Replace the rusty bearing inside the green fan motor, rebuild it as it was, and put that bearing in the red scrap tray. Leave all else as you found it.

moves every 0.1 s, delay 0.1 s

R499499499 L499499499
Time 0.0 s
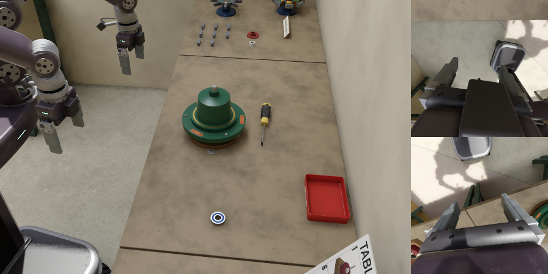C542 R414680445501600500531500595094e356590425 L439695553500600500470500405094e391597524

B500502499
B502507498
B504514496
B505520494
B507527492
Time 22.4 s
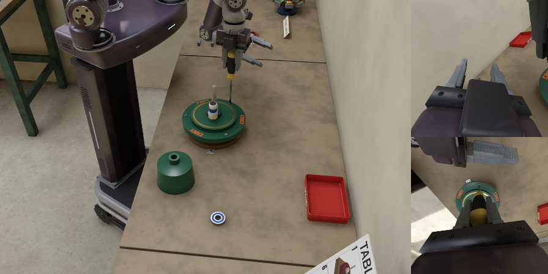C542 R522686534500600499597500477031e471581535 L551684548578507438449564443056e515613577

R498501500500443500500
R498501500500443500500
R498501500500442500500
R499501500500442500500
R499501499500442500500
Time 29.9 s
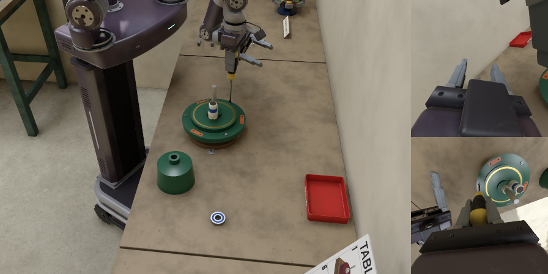C542 R522685534499600501469500405031e471582535 L552684548578507438449564443056e515613577

R499496500500522500500
R499497500500546500500
R498499500499555500500
R499499500499556500500
R499499500500557500500
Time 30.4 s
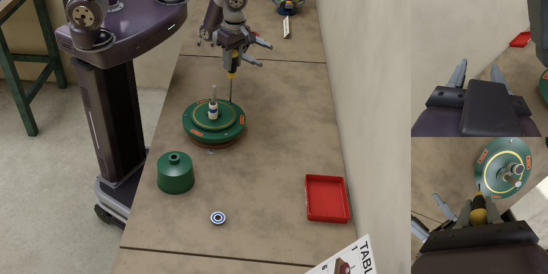C542 R522685534499600501412500453031e470582535 L551684548578506438449564443056e515613577

R499499500500558500500
R498499500499557500500
R499498500499558500500
R499499500500558500500
R499499500500557500500
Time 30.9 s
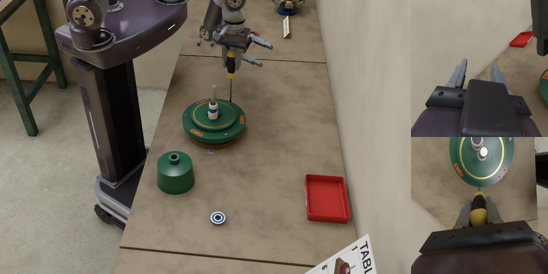C542 R522685534501600501418500557031e469581535 L551684548578506438449564443056e515613577

R498499500500557500500
R498499501500558500500
R498499501500558500500
R499499500500558500500
R499499500500558500500
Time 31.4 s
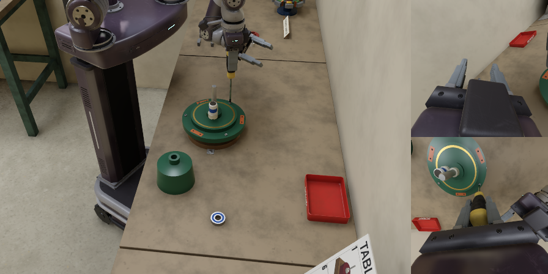C542 R522685534502600500513500599031e469581535 L551684548578506438449564443056e515613577

R499499500500557500500
R499499501500557500500
R499499501500558500500
R499499500500558500500
R499499500499557500500
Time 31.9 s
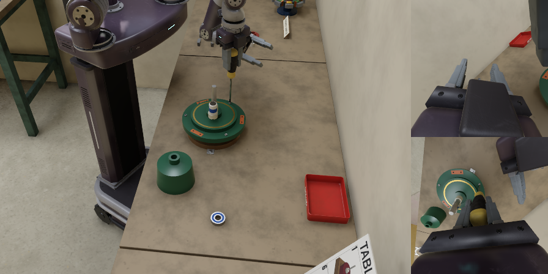C542 R522685534501600499594500535031e469582535 L551684548578507438449564443056e515613577

R499499500499557500500
R499500500500554500500
R498502500500533499500
R498503500500512499500
R499502500500502500500
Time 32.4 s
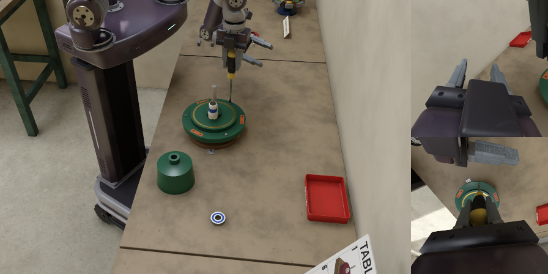C542 R522685534500600499593500463031e470582536 L551684548578507438449564443056e515613577

hold
hold
hold
R499502500500475500500
R498502500500451500500
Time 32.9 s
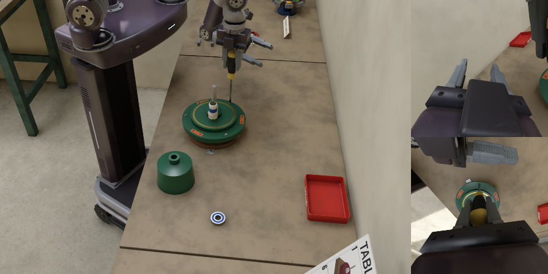C542 R522685534500600499597500476031e470582536 L551684548578506438449564443056e515613577

R498502499500443500500
R498503499500441500500
R499503499500441500500
R499503500500441500500
R498503500499441500500
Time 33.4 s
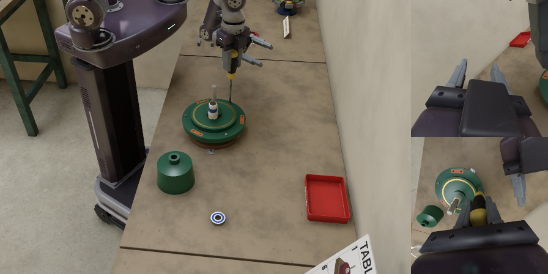C542 R522685534501600500566499575031e470582535 L551684548578506438449564443056e515613577

R498503500499442499500
R498503499500442499500
R499503499500441500500
R499503499499442500500
R499503499499441499500
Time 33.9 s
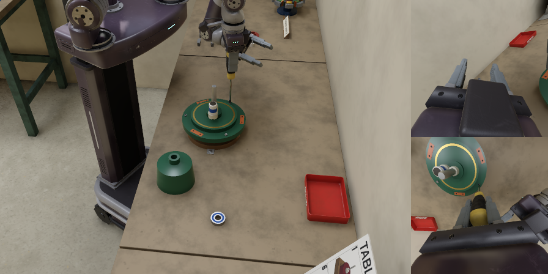C542 R522685534501600502464499593031e470582535 L551684548578506438449564443056e515613577

R499503499499442499500
R499503499499441499500
R499503499499441499500
R499503499500441499500
R499503499500441499500
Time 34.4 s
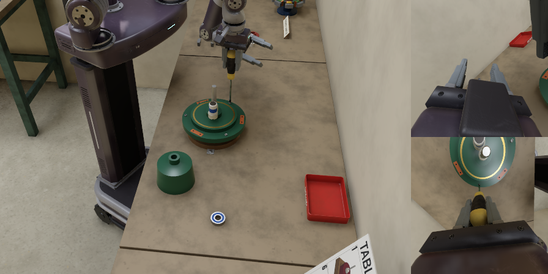C542 R522685534500600502401500512031e470582534 L551684548578506438449564443056e515613577

R499503500499441499500
R499503500499441499500
R499503500500442499500
R499503499500442499500
R499502500500445499500
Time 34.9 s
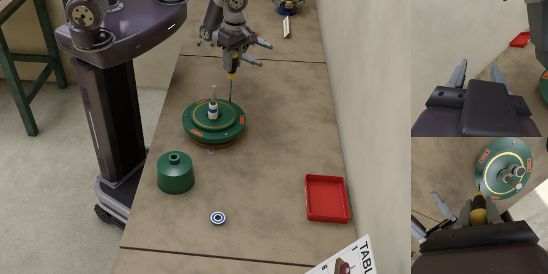C542 R522685534499600501444500417031e470583535 L551684548578506438449564443056e515613577

R499500500500466499500
R499497500500491499500
R499496500500521500500
R499497500499545500500
R499498500499556500500
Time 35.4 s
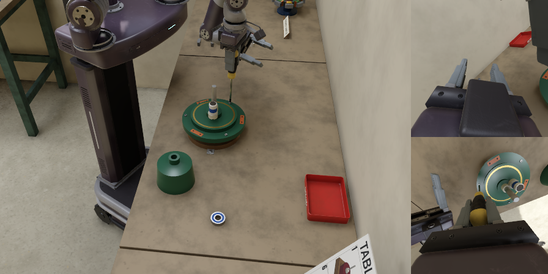C542 R522685534499600501440500420031e470582535 L552684548578507438449564443056e515613577

R499499500500557500500
R499499500500557500500
R498499500499558500500
R498499500499558500500
R499499500500557500500
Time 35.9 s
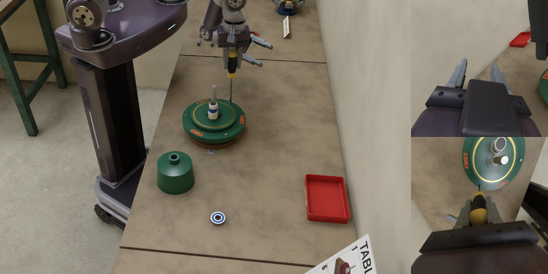C542 R522685534500600501401500517031e469582535 L552684548578507438449564443056e515613577

R499499500500557500500
R499499500500558500500
R499499501500558500500
R498499501500558500500
R498499500500557500500
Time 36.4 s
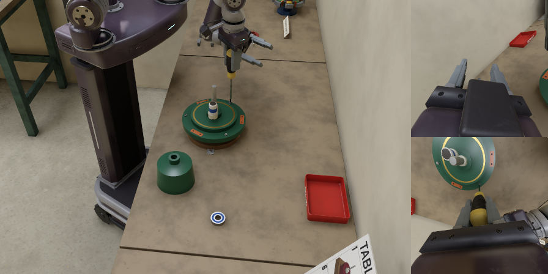C542 R522685534502600501469500595031e469582535 L552684548578507438449564443056e515613577

R499499500500557500500
R499499500500558500500
R499499500500558500500
R499499501500557500500
R499499501500558500500
